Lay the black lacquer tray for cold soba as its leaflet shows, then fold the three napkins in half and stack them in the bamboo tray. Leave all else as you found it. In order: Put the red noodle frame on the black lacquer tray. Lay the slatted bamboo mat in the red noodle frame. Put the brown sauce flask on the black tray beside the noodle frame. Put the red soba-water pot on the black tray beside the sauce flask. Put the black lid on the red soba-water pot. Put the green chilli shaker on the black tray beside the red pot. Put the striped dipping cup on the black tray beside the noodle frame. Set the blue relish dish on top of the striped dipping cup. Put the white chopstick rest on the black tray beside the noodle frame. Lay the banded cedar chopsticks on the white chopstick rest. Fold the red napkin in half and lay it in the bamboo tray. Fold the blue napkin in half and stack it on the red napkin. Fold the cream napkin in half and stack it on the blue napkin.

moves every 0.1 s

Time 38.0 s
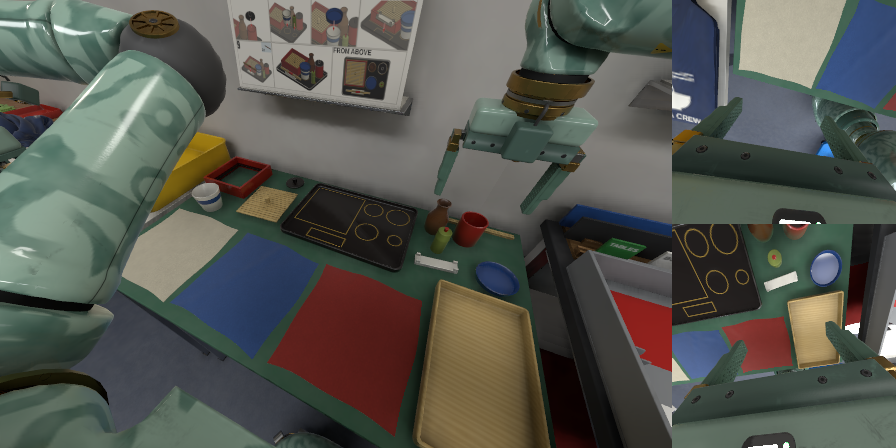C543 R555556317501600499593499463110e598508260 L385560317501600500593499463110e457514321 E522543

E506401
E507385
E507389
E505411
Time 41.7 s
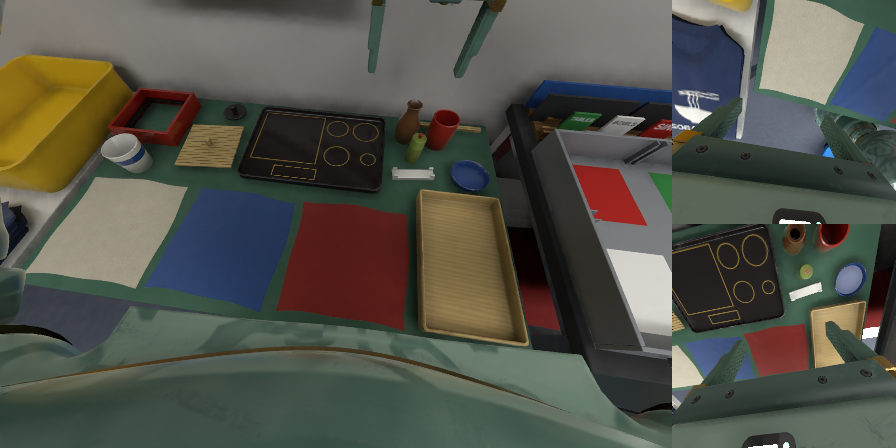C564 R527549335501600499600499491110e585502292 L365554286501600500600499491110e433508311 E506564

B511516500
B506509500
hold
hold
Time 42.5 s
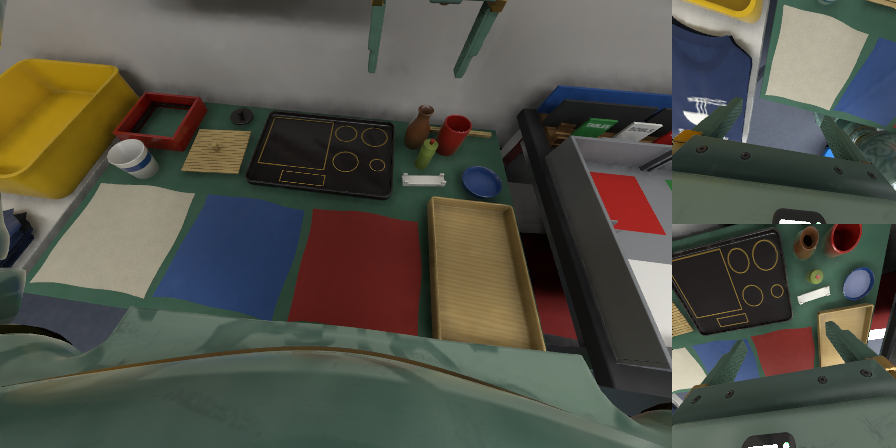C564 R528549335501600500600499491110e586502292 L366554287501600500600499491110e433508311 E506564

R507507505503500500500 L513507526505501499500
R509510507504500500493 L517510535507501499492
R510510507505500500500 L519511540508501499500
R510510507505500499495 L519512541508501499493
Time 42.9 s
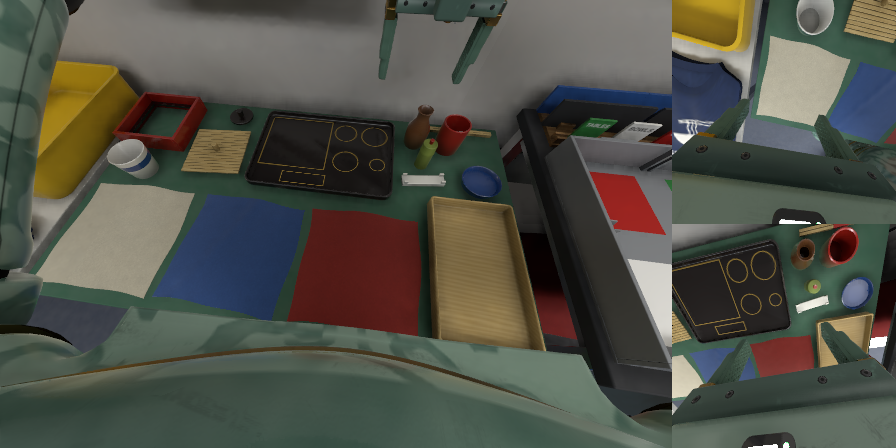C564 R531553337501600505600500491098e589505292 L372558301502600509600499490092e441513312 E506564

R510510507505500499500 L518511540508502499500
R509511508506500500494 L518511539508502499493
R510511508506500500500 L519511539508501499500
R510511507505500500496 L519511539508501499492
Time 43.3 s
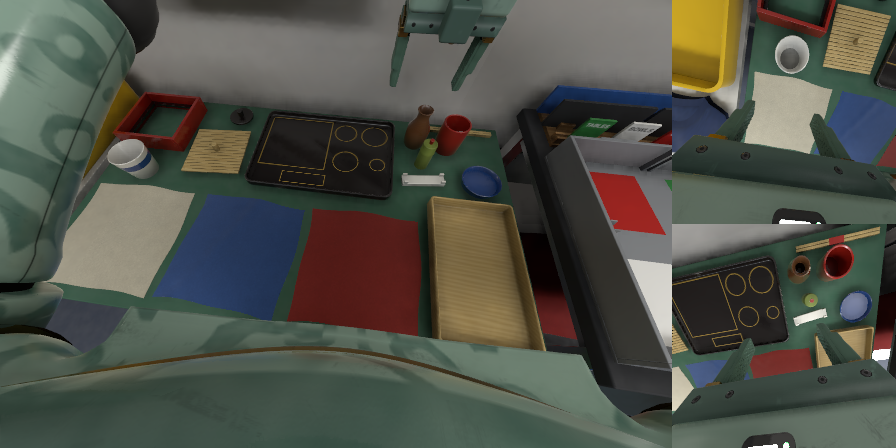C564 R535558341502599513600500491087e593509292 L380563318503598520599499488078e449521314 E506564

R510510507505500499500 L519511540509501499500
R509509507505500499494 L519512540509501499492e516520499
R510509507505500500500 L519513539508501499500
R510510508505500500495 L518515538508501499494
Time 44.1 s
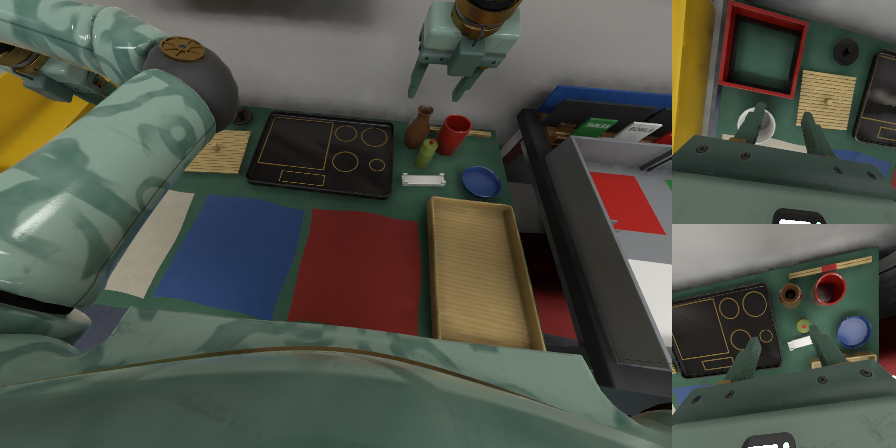C564 R544568348503596528600500491068e601518290 L394577351505593536599500486051e459543312 E506564

R509510507505500500500 L514526533
R510510507505501500497 L513526531501500500496
R509509506505501499500 L511523528
R507507505504500500500 L510520524
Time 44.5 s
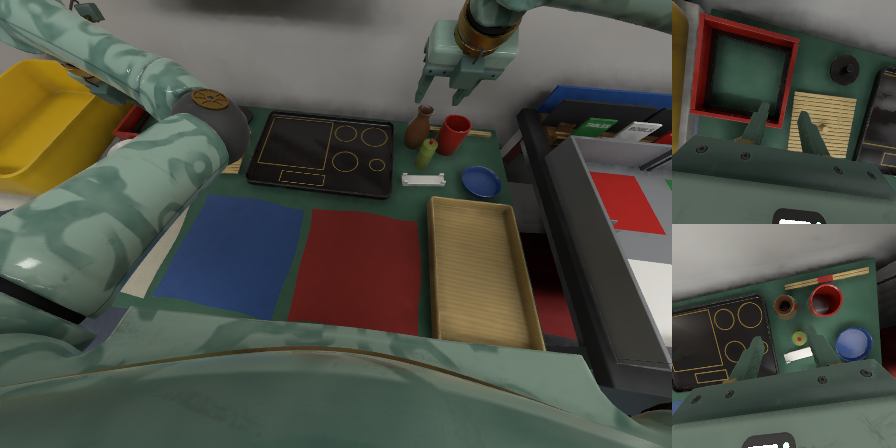C564 R548572351504594535600500490059e604522289 L400588365506593536599500486041e458554310 E506564

R505505504502500500500 L507514517
R503502502502500500500 L503508509
R501500500 L500502504
hold
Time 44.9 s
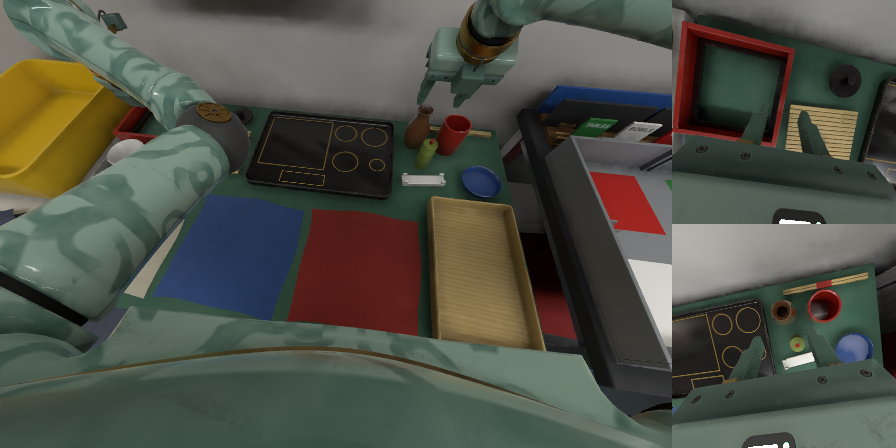C564 R549574352503593538600500491059e605523288 L402592370505593537599500486041e457557309 E506564

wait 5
L500499499
hold
hold
L500502501500500500497
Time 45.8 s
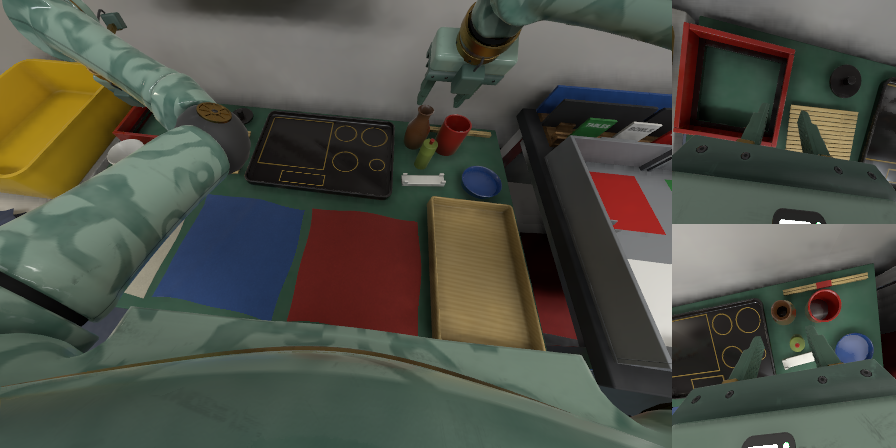C564 R549574352503593538600500491059e605523288 L402592370505593537599500486041e457557309 E506564

L499505503500500500493
L499509506500499500500
L500511507500499500490
L500513507500499500500
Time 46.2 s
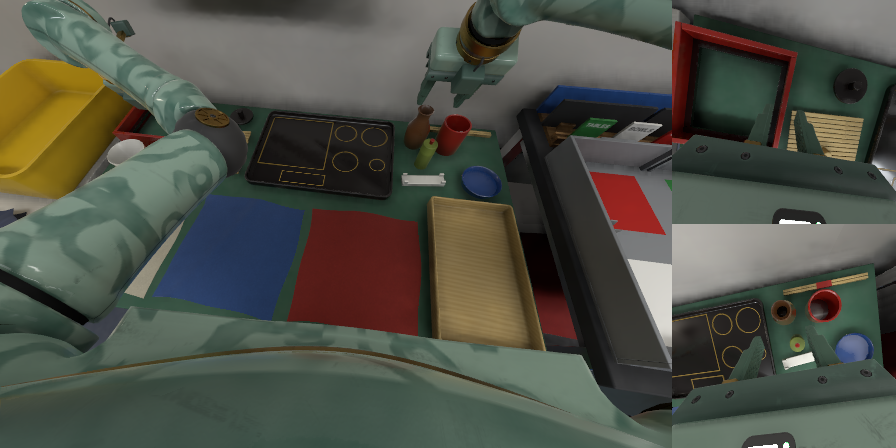C564 R549574352503593538600500491059e605523288 L401596373505593537599500487031e455559309 E506564

R500499499 L500515506500499500500
L500514504
L500512503
L500508501
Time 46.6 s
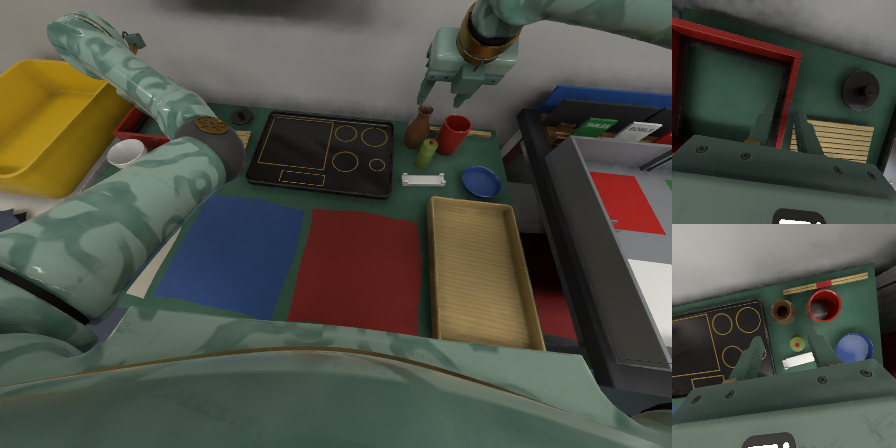C564 R549574352503593538600500491059e605523288 L401602375505593537599500488031e454562309 E506564

L500505500
L500502500
hold
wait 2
L500499499500500500492
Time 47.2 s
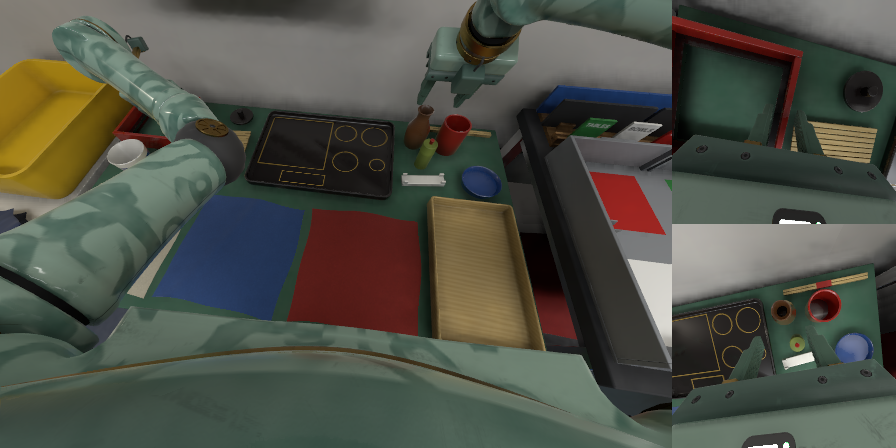C564 R549574352503593538600500491059e605523288 L401603375505593537599500488031e454562308 E506564

hold
L500499499500500500492
L500499500500500500492
L500499500500500500492
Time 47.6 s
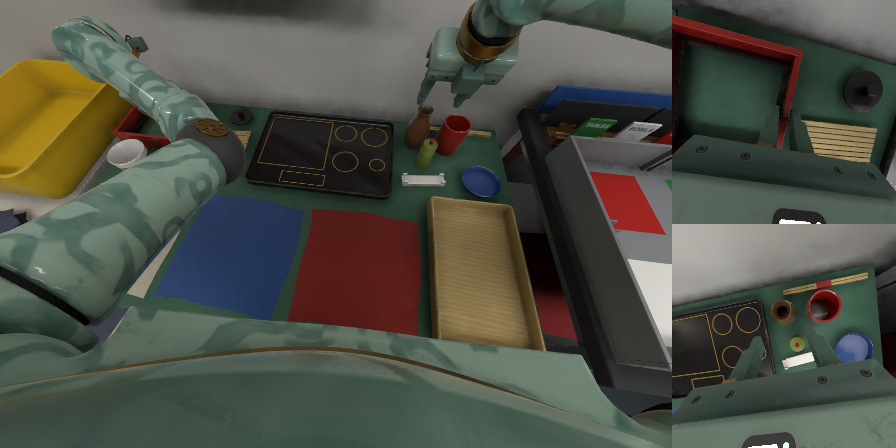C564 R549574352503593538600500491059e605523288 L401603375505593537599500488015e454562308 E506564

L500499499500500500494
L500500499500500500496
hold
hold
L500500500500500500497
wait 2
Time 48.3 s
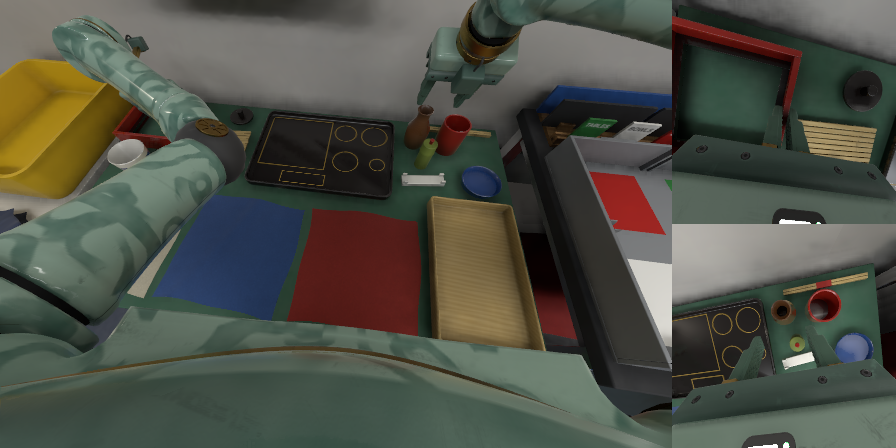C564 R549574352503593538600500491059e605523288 L401603375505593537599500488007e454562308 E506564

L500493500
L500485500
L502472499
L506465498
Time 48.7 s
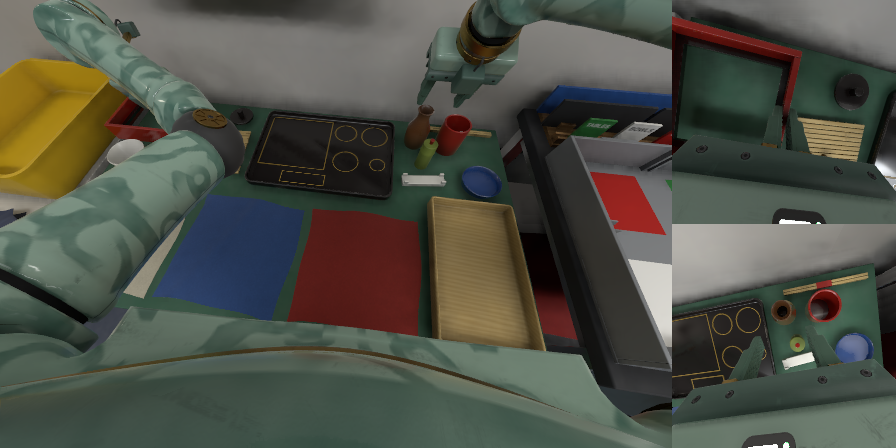C564 R549574352504593538600500491059e605523288 L402595375505593537599500488007e454559309 E506564

R500499499 L519471496
L531482495
L538491494e530504489
L539496493e526515485
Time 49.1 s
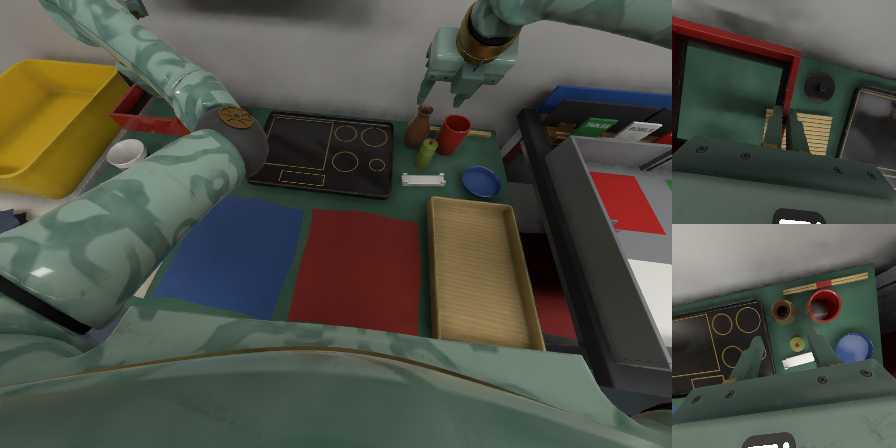C564 R549574352503593537600500491059e605523288 L415588373505593537599500488007e464557307 E506564

L540500493e521521483
L540501493e516525482
L541500493e509529481
L541500493e504530481
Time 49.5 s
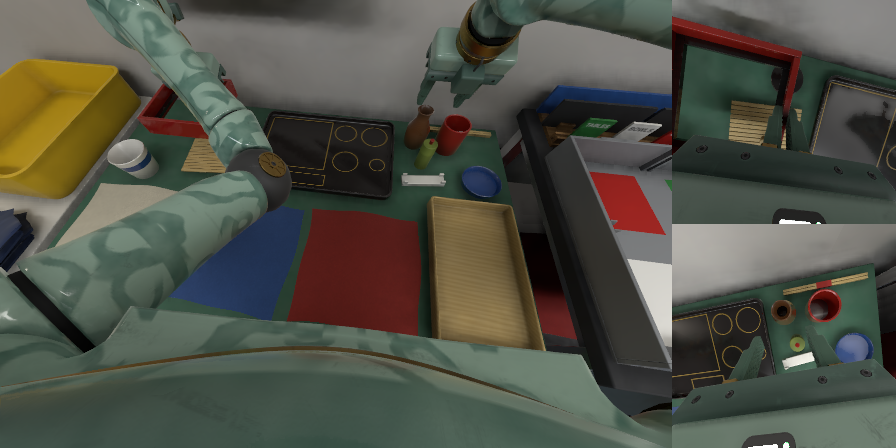C564 R549574352503593537600500491059e605523288 L432588370504593537599500488007e471567300 E506564

L540501493e502527483
L541501492e502523484
L542501492e501520485
L543500492e498519486
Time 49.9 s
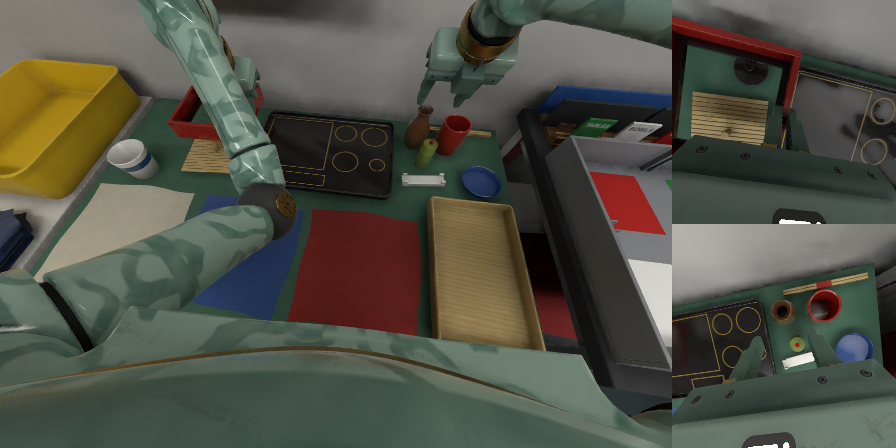C564 R549574352503593537600500491059e605523288 L450589368504593537599500488007e472577293 E506564

L542501492e496517488
L541501492e495514491
L540500492e494511493
L540500492e494508496
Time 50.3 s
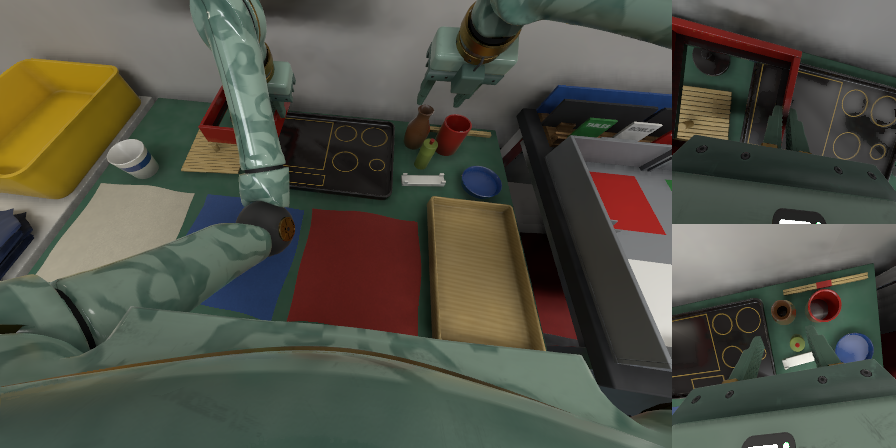C564 R549573352503593538600500491059e605523288 L467588365504593538599500488007e470584288 E506564

L540500493e493506498
L539502493499501500500e493504500
L538504492e495503500
L535508492e496504498
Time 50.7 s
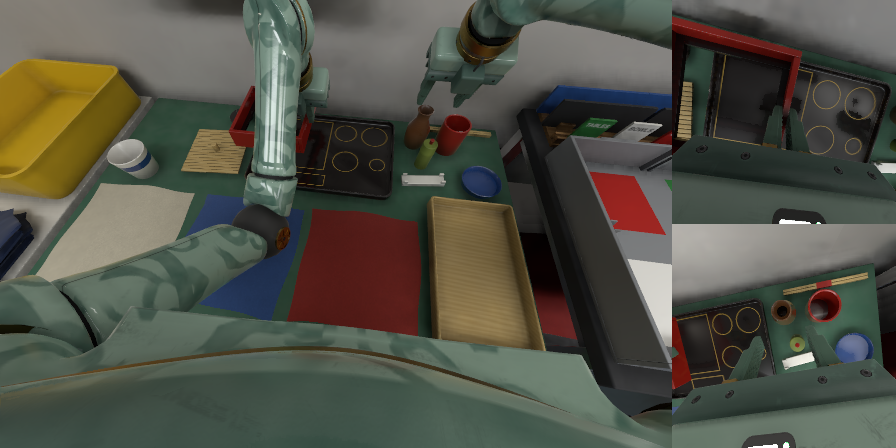C564 R549574352503593537600500491059e605523288 L484590362505593537599500487007e468585288 E506564

L529515493e496506496
L522519495e495508495
L514517496e495507496
L508511497e497504497
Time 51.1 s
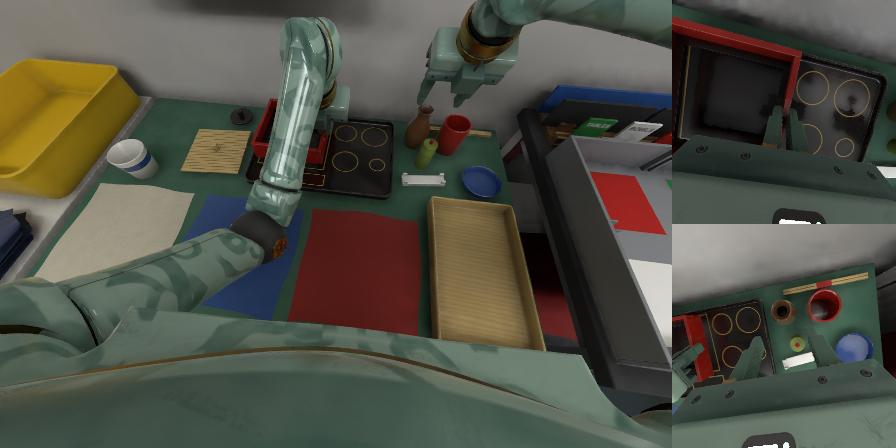C564 R549573352503593537600500491059e605523288 L492597361505593537599500487007e466588286 E506564

L504504498e498502498
hold
hold
hold
L499500500
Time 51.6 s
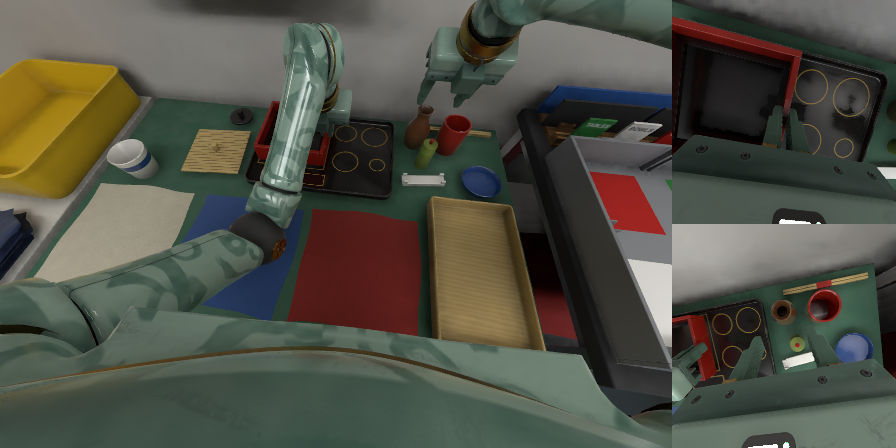C564 R549574352503593538600500491059e605523288 L493597361505593537599499487007e466588286 E506564

L498502501501500501500
L497504502e498502499
L497504503501499501500e496502500
L498503502501499501500e496502500
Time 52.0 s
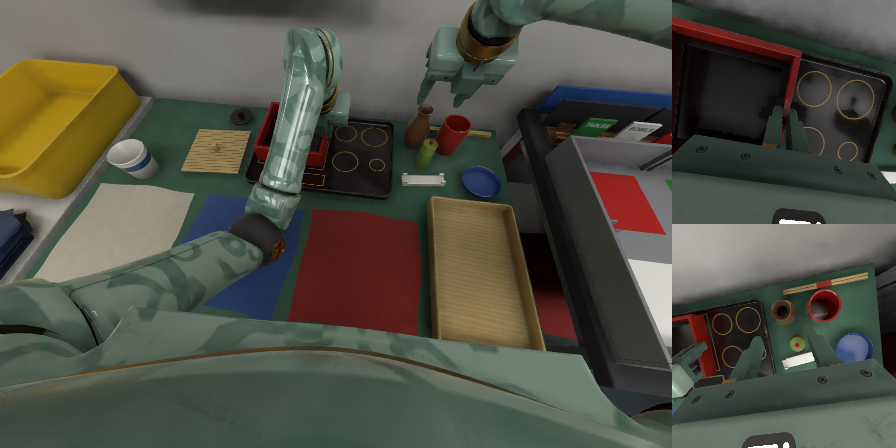C564 R549574352503593538600500491059e605523288 L492599362505592538599500487007e465589286 E506564

L499503501501500501500e495502500
L499504499e495502500
L499503499e497502499
L500502499e499501499
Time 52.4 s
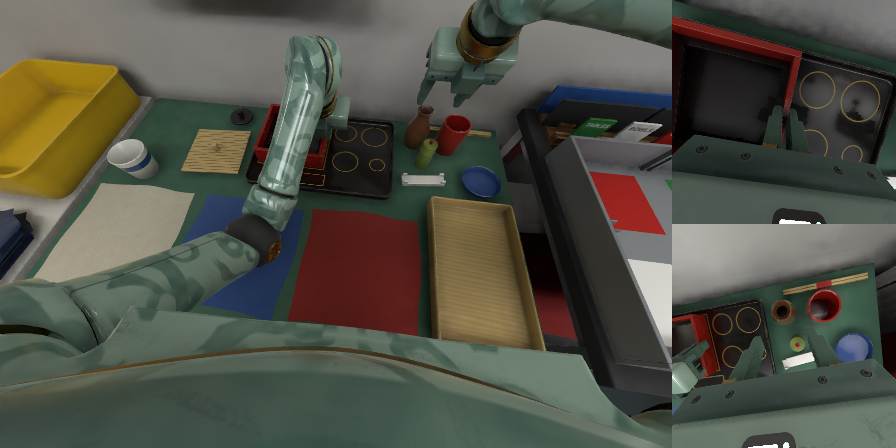C564 R549573352503593538600500491059e605523288 L492601362504592539599501487007e463590285 E506564

L500499499
hold
hold
L500499500
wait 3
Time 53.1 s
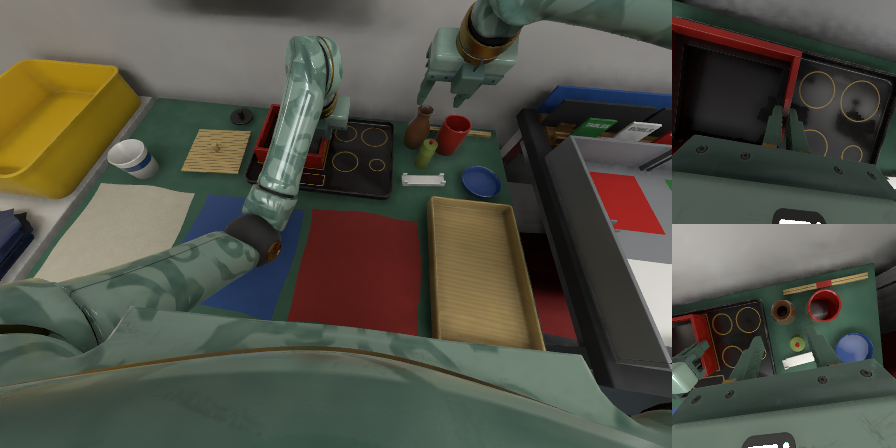C564 R549574352503593538600500491059e605523288 L492601362504592539599501487007e463590286 E506564

L500500500500500500509
hold
hold
hold
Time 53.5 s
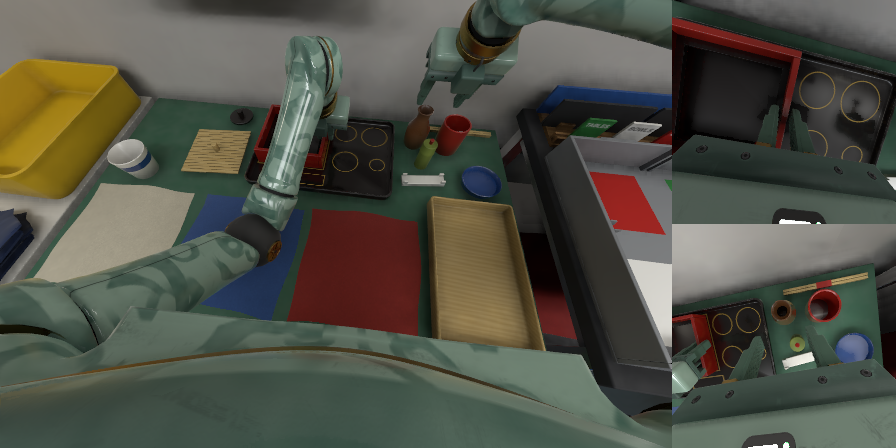C564 R549574352503593538600500491059e605523288 L492601362504592538599501487016e463590286 E506564

L499499499501500500510
hold
L500500499500500500500
L500500500
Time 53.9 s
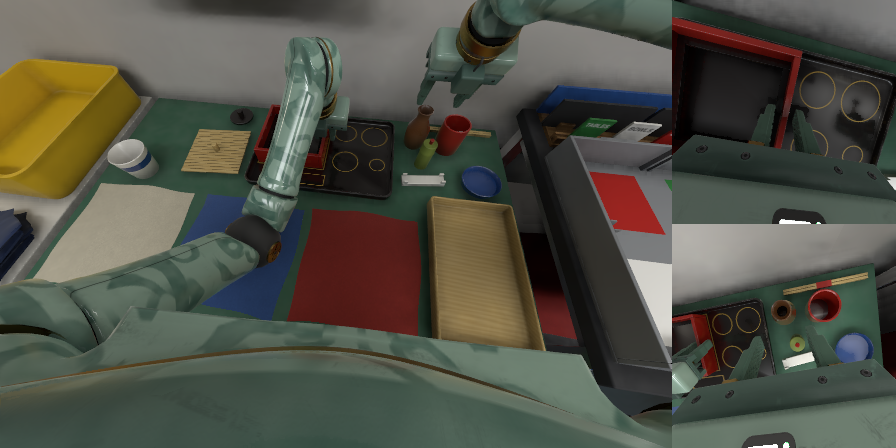C564 R549574352503593538600500491059e605523288 L492601362504592539599501487026e463590285 E506564

hold
hold
L500499499
L500498499
L500493499
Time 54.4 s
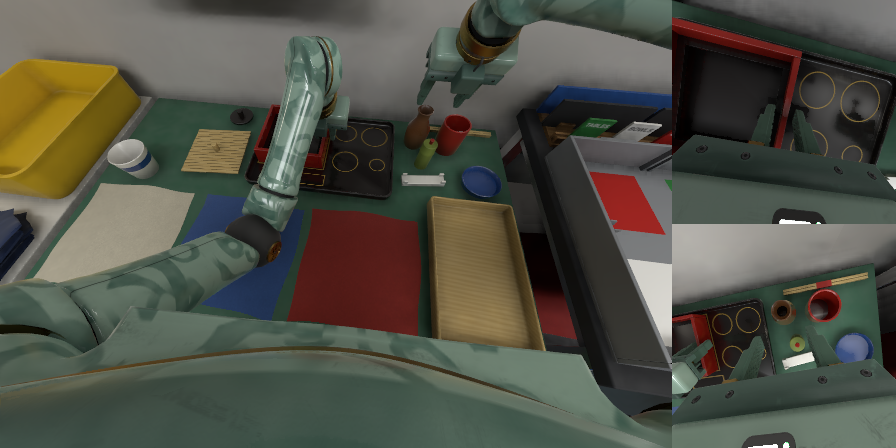C564 R549574352503593538600500491059e605523288 L492601362504592539599501487026e463590285 E506564

L499485498500500500503
L494474497
L488468495500499500500
L476476495e467494518
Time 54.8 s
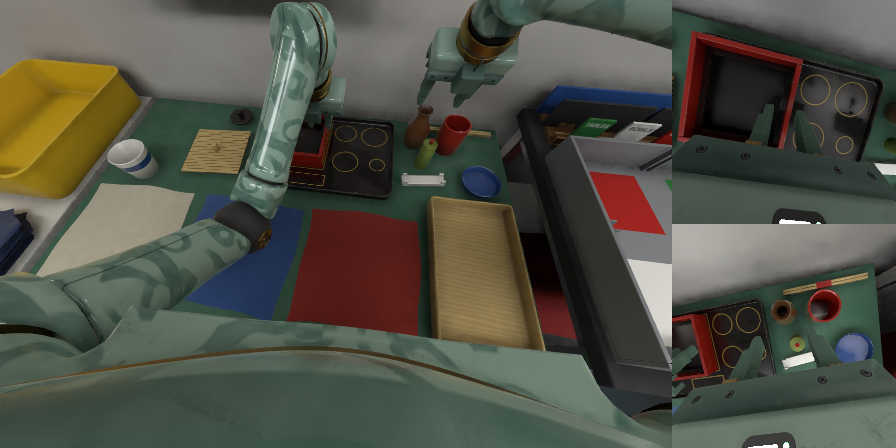C564 R549574352503593538600500491059e605523288 L488590360504592539599501488029e459587290 E506564

L465489495499499500500e457499513
L459497495499498499500e448500509
L458499494499498499503e445499506
L457500494499498500500e448498502
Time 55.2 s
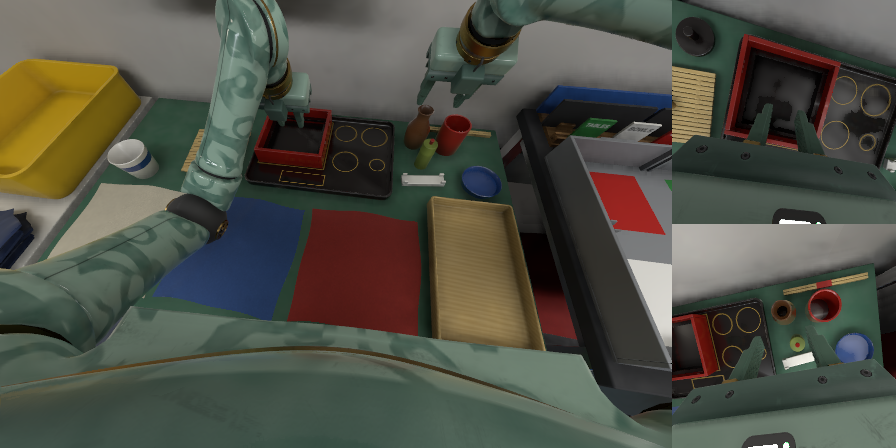C564 R549574352503593538600500491059e605523288 L471588358503592539600501490032e439587294 E506564

L456501494499498500500e454498497
L457500494499498500500e461499494
L458500494499498499503e467501492
L459500495e470501490
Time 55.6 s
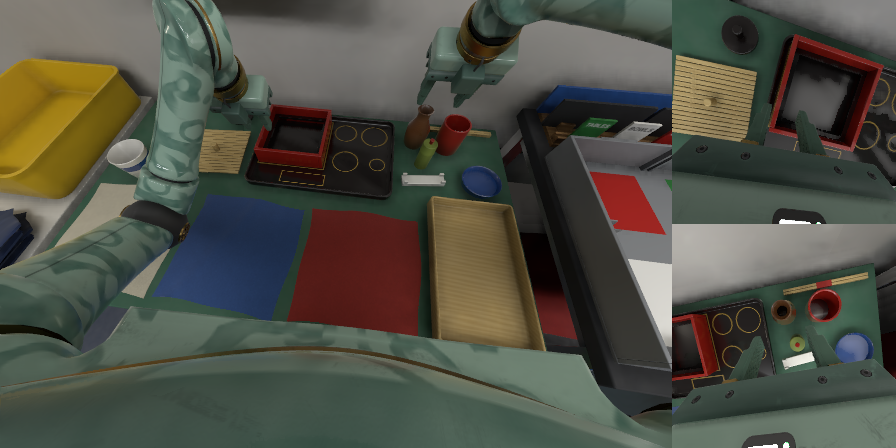C564 R549573352503593538600500491059e605523288 L453588356503592539600500493035e422587292 E506564

L459500495499499500500e473500489
L460499494499498500500
L460500494
L461505496499498500500
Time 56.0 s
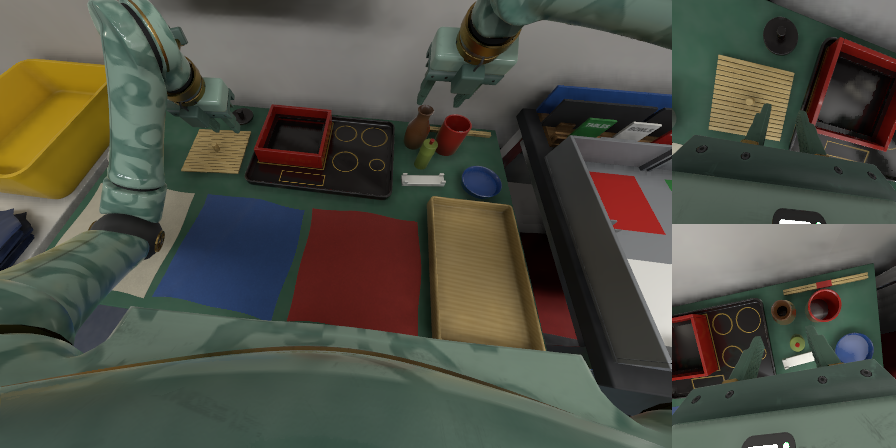C564 R549574352503593538600500491059e605523288 L435589353502593538600500495035e411588286 E506564

L463511497500498500503
L471518498
L480521499
L488518500e506510490
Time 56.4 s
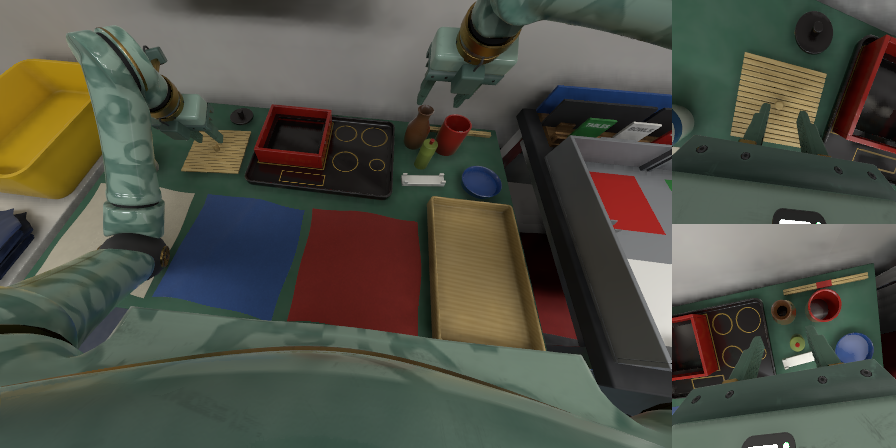C564 R549574352503593538600500491059e605523288 L424597353502593538600499496038e412594280 E506564

L493512500e503505494
L496505500500500501500e502502498
hold
hold
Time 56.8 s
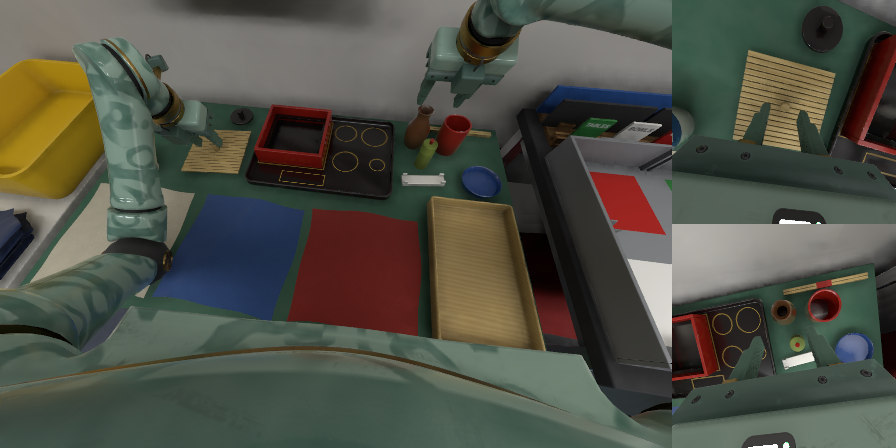C564 R549574352503593538600500491059e605523288 L423599353502593538600500496038e413595278 E506564

hold
hold
L501501501
L501504502500500500495
L501507503
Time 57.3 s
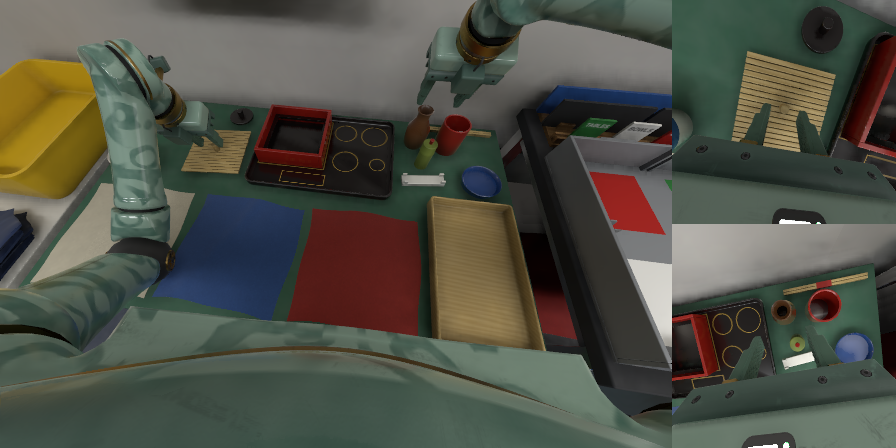C564 R549573352503593538600500491059e605523288 L423600354501593538600500496033e414596278 E506564

L501510503500500500494
L503513503
L501500500500500500500
hold
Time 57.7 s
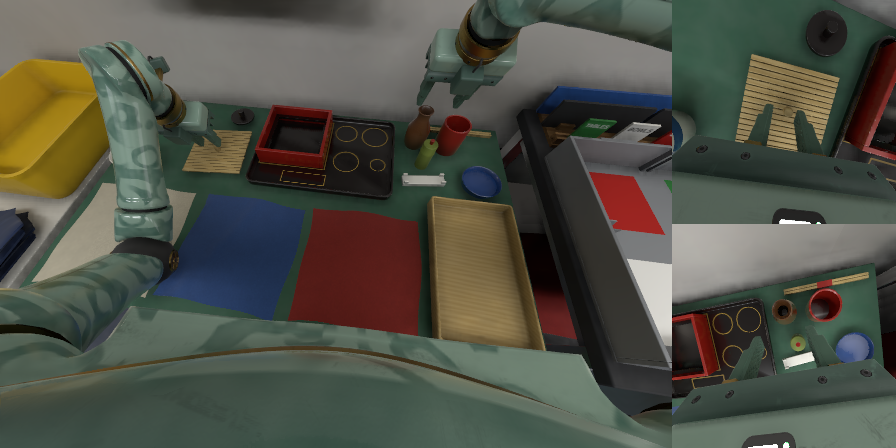C564 R549574352504593538600500491059e605524289 L422600355501592539600500497031e415596279 E506564

hold
hold
R500499501
L500499501500500500500
L500496501
